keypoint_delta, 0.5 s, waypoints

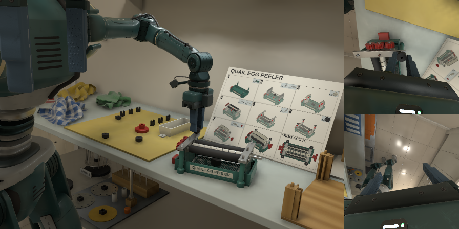R -124 61 358, 0 100 0, -16 0 -99, 110. L 93 346 1036, 1 100 -1, 61 0 79, 25. Base. Camera 1304, 1 28 96, 100 -4 0

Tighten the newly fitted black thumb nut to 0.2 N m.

R501500500 L500502500463501524538500477 B500500500
